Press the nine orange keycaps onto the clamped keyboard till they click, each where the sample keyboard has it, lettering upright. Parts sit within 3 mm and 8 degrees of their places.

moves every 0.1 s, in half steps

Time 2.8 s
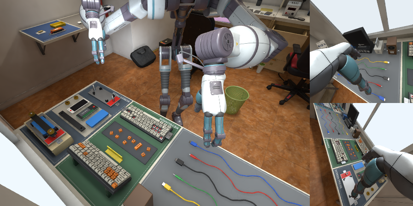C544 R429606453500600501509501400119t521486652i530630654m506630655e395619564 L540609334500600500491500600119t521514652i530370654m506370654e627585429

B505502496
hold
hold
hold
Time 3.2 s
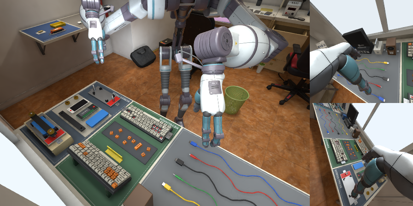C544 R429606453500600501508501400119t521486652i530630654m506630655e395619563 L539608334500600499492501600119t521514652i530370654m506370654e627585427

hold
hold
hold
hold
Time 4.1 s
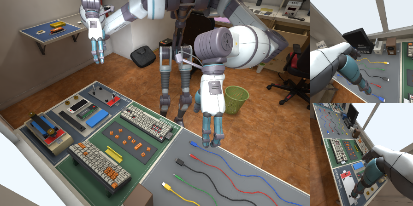C544 R429606453500600501508501400119t521486652i530630654m506628655e395619563 L539608334500600500492500600119t521514652i530370654m506370654e627585427

Ri493500499m501439471
Ri493500499m502438446
Rm502464454
hold
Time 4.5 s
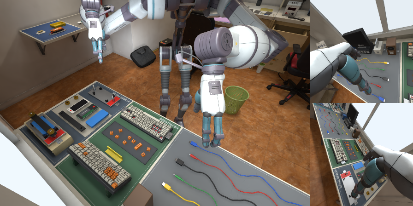C544 R429606453500600501508501400086t521486652i522629653m508557605e395619563 L539608334500600500492500600119t521514652i530370654m506370654e627585427

Rm501497491
Rm501499493
hold
hold
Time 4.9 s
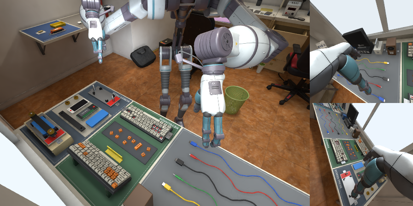C544 R429606453500600501508501400085t521486652i521629653m509554594e395619563 L539608334500600500492500600119t521514652i530370654m506370654e627585427

R523528435500492497500t500503501i500491502 L506500503
R543556370500484494500t500506501i500487502 L513500507
R549570350501482493500t500509501i500486501 L523504509
R547572360500484492500t500510500i500489500 L532506513
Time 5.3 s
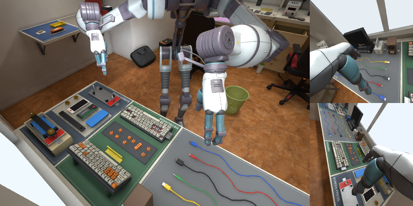C544 R436616432504600503518502402072t522493653i521616655m509554593e387610549 L542608335500600499492501600119t521514652i530370654m506370654e630585428

R540568381497486492500t500510500i500490500 L544500524
R534562404497488492500t500510500i500490497 L552494533
R531562412497488492500t500510500i501490491 L556496537
R530566414497490492500t500510499i502490486 L559500534e559504526
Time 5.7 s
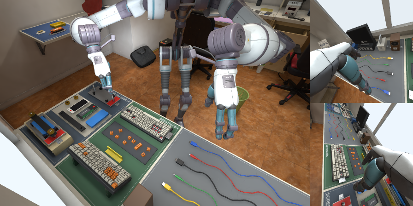C544 R444629412509600504526502404054t522504653i522603652m509554593e380597531 L551608341500600499492501600119t521514652i530370654m506370654e641588433

R521562428497492494500t500510495i502491485 L555502527e555502524
R516548448497494497500t501510487i502491490e493462453 L547502524e547502521
R513540462t502511482i501491496e494466460 L542502526
R509542463497496500500t501509486i501491499e507514467 L549496530
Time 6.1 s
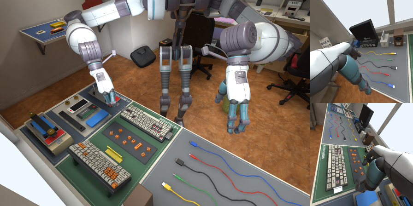C544 R449642397511599505532501405030t523521640i525588636m509554593e377587518 L563608347500600499492501600119t521514652i530370654m506370654e652589438

R511556458497494500500t501508493i501495500e526572466 L562498537
R517564458t501509498i501496500 L572502541
R514560463500496500500t500508499 L576502540
R511554472499496501500t500504500i500498500 L573498540
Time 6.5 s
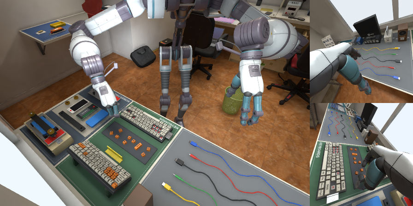C544 R451655388512599505536501407016t524532633i526582635m509554593e383602511 L578608356500600499492501600119t521514652i530370654m506370654e666590447

R507554479t500502500 L568500540
R504552484499498501500t500502500 L562498537e556492545
R503544489t500499499i500499499 L558500533
R503540492t501503498i501495498m500500498 L551500528
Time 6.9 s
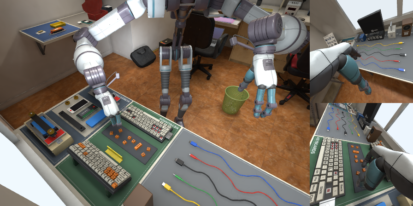C544 R453666384511599505538500407013t524534633i526581635m509554593e388610508 L592608364500600499492501600119t521514652i530370654m506370654e679590457

R503538494500500500500t500502500i500500501m499500500 L542502523
R500536494t500503500i500498500m500500499 L532498519
R501538496t500500501i500502501m500500501 L521500513
R501534499i500502500 L511502506
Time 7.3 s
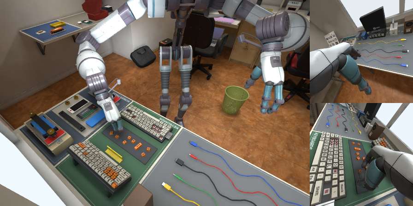C544 R453674383511599505538500407010t524536633i526579635m509554592e390615508 L600608368500600499492501600119t521514652i530370654m506370654e685590463

R500516500 L504500501
hold
hold
R500500500
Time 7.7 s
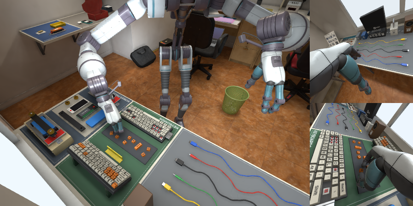C544 R453676383511599505537500407012t524536633i526581635m509554593e391616508 L600608369500600499492501600119t521514652i530370654m506370654e685589464

R500502497
R500506494500498500500
R500508494
R501508493
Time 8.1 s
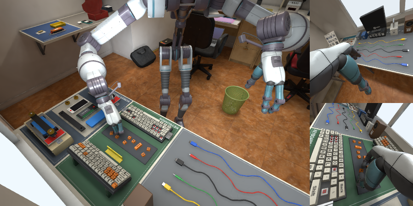C544 R453677382511599505538500408012t524536633i526581635m509554593e392617507 L600608368500600499492501600119t521514652i530370654m506370654e685589464

R500508492
R500508492
R501508493500498500500
R500508494
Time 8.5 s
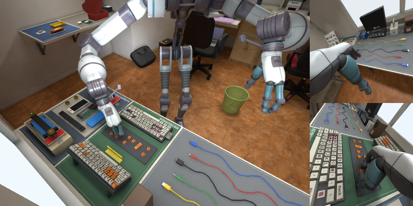C544 R454679381511599505539500408012t524536633i526581635m509554593e393618506 L600608368500600499492501600119t521514652i530370654m506370654e685589464

R499510496
R499510499
R500508500
R501508501
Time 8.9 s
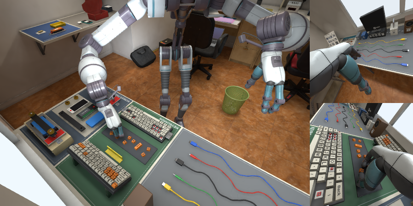C544 R453681380511599505539500408012t524536633i526581635m509554593e394619506 L600608368500600499492501600119t521514652i530370654m506370654e685589464

R501510501
R500510500
R500500500
hold
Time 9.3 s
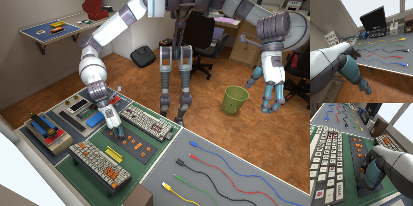C544 R454681380511599505539500408012t524536633i526581635m509554593e394620506 L600608369500600499492501600119t521514652i530370654m506370654e685589464

hold
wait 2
Rt499500500
R500498500t500503500i500497500
R497492500t500501500i500499500
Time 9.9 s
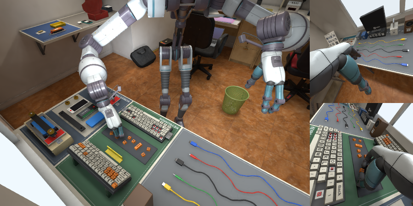C544 R453681380511599505539500408010t524537633i526579635m509554593e394620506 L600608368500600499492501600119t521514652i530370654m506370654e685589464

R497488500t500503499i500497499m500500497
Rt500503499m500499496
Rt500500501i500498500m500500501
Rt500502501i500496501
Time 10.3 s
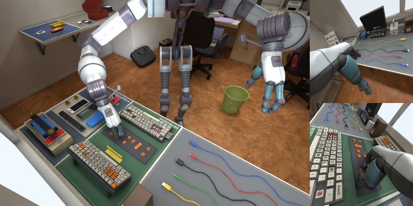C544 R453680380511599505539500408006t524539633i526577635m509554591e393619506 L600608369500600499492501600119t521514652i530370654m506370654e685589464

Rt500503501
Rt500504500i501495500
Rt500504500i501495500
Rt500504500i501495500
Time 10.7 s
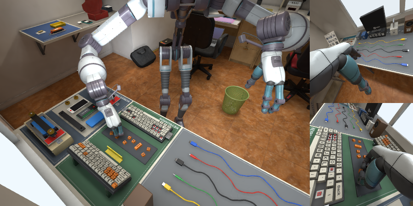C544 R453680380511599505539500408000t524542634i527572636m509554593e393619506 L600608368500600499492501600119t521514652i530370654m506370654e685589464

Rt500499499i500500499
Rt500501498i500498498m500500498
Rt500503498i500497498m500499496
hold
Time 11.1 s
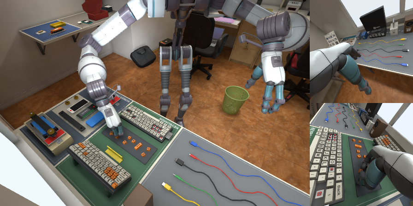C544 R453680380511599505539500408000t524542633i527572635m509554590e393619506 L600608368500600499492501600119t521514652i530370654m506370654e685589464

Rm500500496
Rm500500496
Ri501496499m500500496
R501490499m500500496
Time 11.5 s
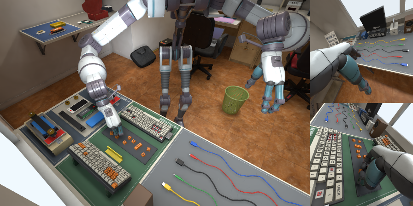C544 R453680380511599505539500408000t524542633i527571635m509554586e393619506 L600608369500600499492501600119t521514652i530370654m506370654e685589464

R506466500
R524450499500494500500t501504498m500501497
R564454493500486500500
R599470489500478500500
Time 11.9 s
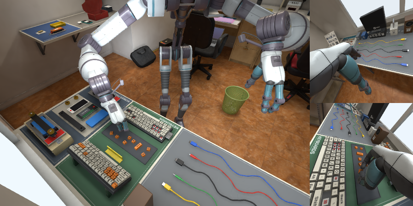C544 R463670379511599505546500411001t524542633i527571636m509555582e394618502 L600608369500600499492501600119t521514652i530370654m506370654e685589464

R616488486500474500500
R620496485500472500500
R622500486500472500500
R617500488500472500500
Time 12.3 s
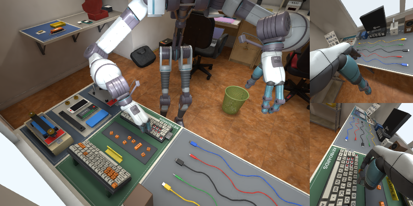C544 R489670377509599507563500423001t524542633i527571636m509555582e405627489 L600608368500600500492500600119t521514652i530370654m506370654e685589464

R606500490501476499500
R585502492501480499500
R554512495500488500500
R528516497499494499500
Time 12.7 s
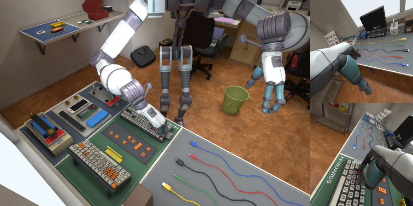C544 R505671375508599509573501431001t524542633i527571636m509555582e416632478 L600608368500600500492500600119t521514652i530370654m506370654e685589464

hold
hold
R497500500500500500500
hold
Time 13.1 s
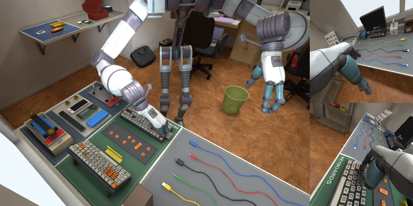C544 R505672375508599509573500432001t524542633i527571636m509555582e416633478 L600608369500600499492501600119t521514652i530370654m506370654e685589464

R500500497
R500500494500502500500
R499502493
R499506496500502500500
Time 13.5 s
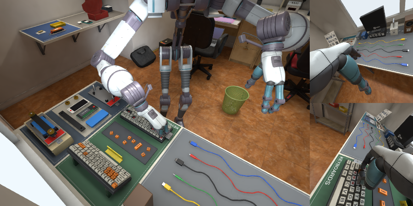C544 R505672374508599509572500431001t524542633i527571636m509555582e417633478 L600608368500600499492501600119t521514652i530370654m506370654e685589464

R499508499
hold
hold
hold
R500502500500502500500
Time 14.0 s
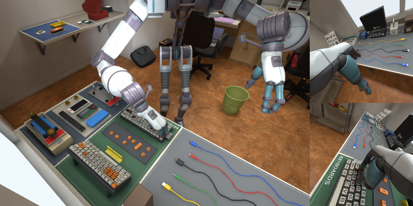C544 R505673374508599509572500431001t524542633i527571636m509555582e417633478 L600608368500600499492501600119t521514652i530370654m506370654e685589464

R501506499
hold
R500504500t501503499i500497498m500500499
Rt500501500i500499500m500500499
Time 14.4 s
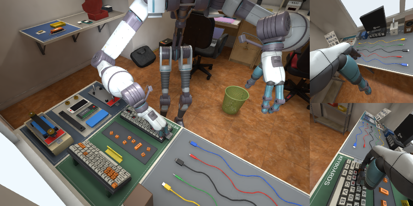C544 R505674374508599509572500430001t524542633i527571636m509555581e417633478 L600608368500600499492501600119t521514652i530370654m506370654e685589464

Rt500499500i500501500m500500501
Rm500500501
Rt500499500i500502500
Rt500498500i500502500
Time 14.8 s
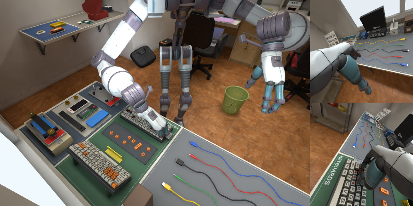C544 R505674374509599509571500430002t524541634i527572635m509555582e417633478 L600608369500600499492501600119t521514652i530370654m506370654e685589464

Rt500496500i500504500
Rt500497500i499505501
Rt500499500i499505501
hold
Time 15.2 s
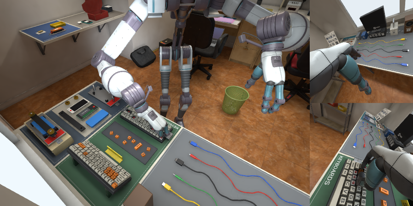C544 R505674374509599509571500430008t524538633i527577636m509555582e417633478 L600608369500600499492501600119t521514652i530370654m506370654e685589464

hold
hold
R496496501503500503500i500501500
R493492504504500504500
R486492511506500506500m500500502
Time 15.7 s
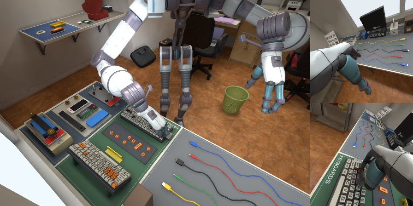C544 R504673374507599510571502430008t524538633i527578636m509555582e417633478 L600608368500600499492501600119t521514652i530370654m506370654e685589464

R480498517507500507500t500501500m500499506
R484502513i500499500m500500507
R493504507m500500507
R499508501m500500505
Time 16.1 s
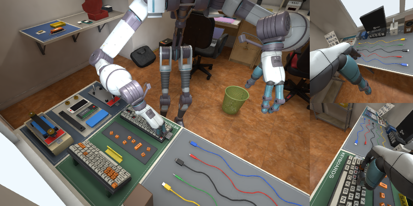C544 R501673377504599513571506430007t524539633i527577636m509554590e415631478 L600608369500600499492501600119t521514652i530370654m506370654e685589464

R499512499
R500526497
R501538499501500501500
R500536500i499503502
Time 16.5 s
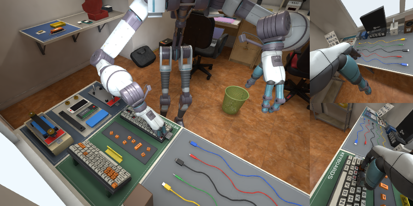C544 R502675376505599512571505430004t524539633i528573631m509554592e416632478 L601608369500600499492501600119t521514652i530370654m506370654e685589464

Ri498505505
hold
Ri497507507
R494524503i497508508
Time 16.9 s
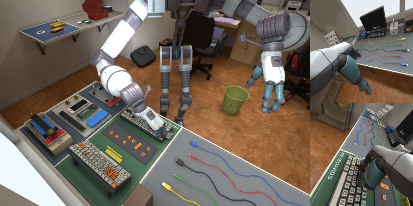C544 R502675376506599512571504430004t524539633i527573631m509554592e416632479 L600608369500600499492501600119t521514652i530370654m506370654e685590464

R492498494504496504500i497509509
R486472480504488504500i497510509
R473470439501472501500
R461484407499458499500i500501500
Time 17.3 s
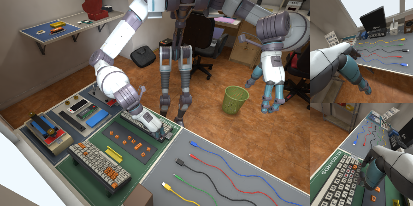C544 R497671368503599513581505442009t524539633i525583640m509554592e417629473 L600608369500600499492501600119t521514652i530370654m506370654e685590463

R461506404497456497500i501496496m500500501
R466520421497462494500i501495496
R479530453497478494500i501496497
R489532483497492497500
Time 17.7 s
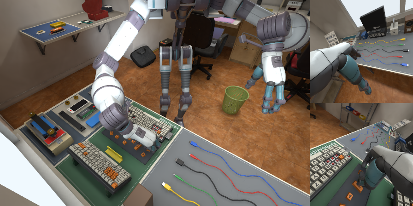C544 R491676353504599512592501462007t524539633i526578636m509554593e427626459 L600608368500600499492501600119t521514652i530370654m506370654e685589464

R496522499
R499506501497500500500
hold
hold
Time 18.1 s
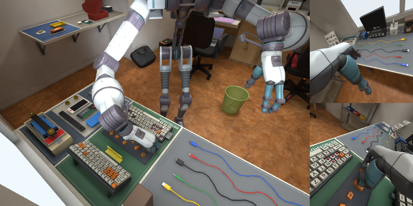C544 R491677353505599511593500462006t524539633i526577636m509554593e428627459 L600608369500600499492501600119t521514652i530370654m506370654e685589464

hold
hold
R504508496
R509514492
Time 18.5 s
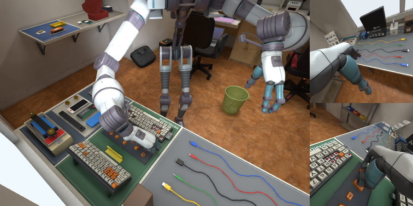C544 R492678353505599511593500462006t524539633i526577636m509554593e428627459 L600608369500600499492501600119t521514652i530370654m506370654e685589464

R509514492
R506510494
hold
hold
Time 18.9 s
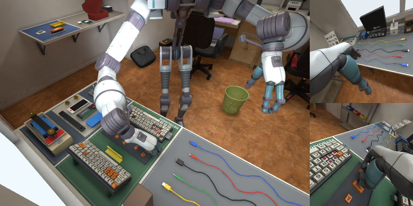C544 R493680352505599511593500462006t524539633i526577636m509554593e430628458 L600608368500600499492501600119t521514652i530370654m506370654e685589464

Ri500498500
Rt500503500i500495500
Rt500504500
Rt500504500i500495500
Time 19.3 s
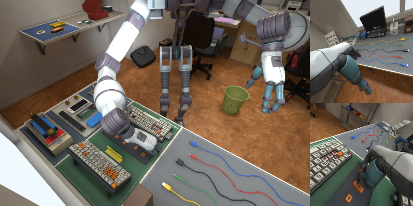C544 R493680352504599511593500462001t524542634i527573636m509554593e430628458 L600608368500600499492501600119t521514652i530370654m506370654e685589464

Rt500504500i501495500
Rt500499499i500499499
Rt501502498i501498498m500500498
Rt501503498i501497498m500499496
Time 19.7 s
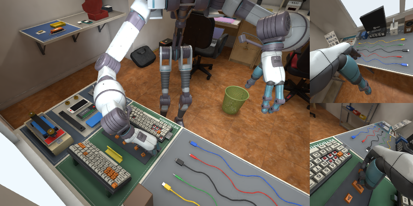C544 R493680352504599511593500462001t524542633i527572635m509554592e430628458 L600608369500600499492501600119t521514652i530370654m506370654e685589464

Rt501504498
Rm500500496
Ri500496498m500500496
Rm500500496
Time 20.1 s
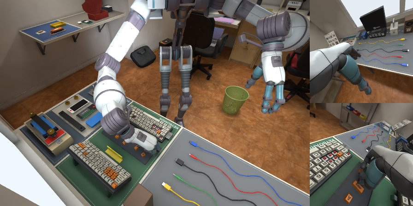C544 R493680352504599511593500462000t524542633i527572636m509553586e430628458 L600608369500600499492501600119t521514652i530370654m506370654e685589464

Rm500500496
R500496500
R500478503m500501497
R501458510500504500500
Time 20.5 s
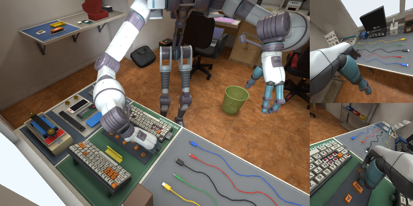C544 R493678352504599511593500462001t524542633i527572636m509554583e429627458 L600608368500600500492500600119t521514652i530370654m506370654e685589464

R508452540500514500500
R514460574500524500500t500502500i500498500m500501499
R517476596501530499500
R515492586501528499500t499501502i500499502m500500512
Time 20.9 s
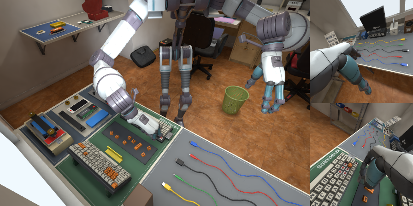C544 R496669368506599510584501446000t525546632i528567634m509555581e418628470 L600608369500600499492501600119t521514652i530370654m506370654e685589464

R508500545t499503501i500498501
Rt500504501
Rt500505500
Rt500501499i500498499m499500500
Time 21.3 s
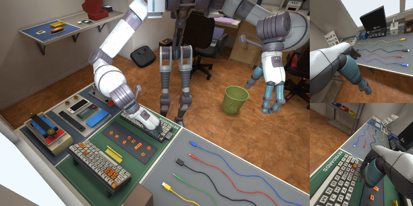C544 R496669371507599510582500443000t524549634i528566636m509555593e415629475 L600608368500600499492501600119t521514652i530370654m506370654e685589464

Rt500501499i500497499m500500497
Rm500499496
R500494500m500500497
R500478497t501498500i500502500m500499500
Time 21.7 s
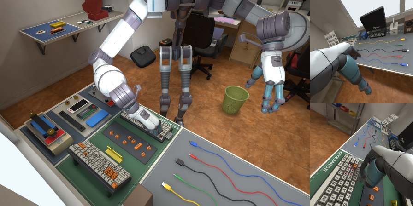C544 R496668371507599510582500443000t524548633i528565635m509554589e415629475 L600608369500600499492501600119t521514652i530370654m506370654e685589464

R493468490t500493500i499509500m500500502
R479476473t500491501i499512500m500500503
R472488460t500493500i499509500
R476496465
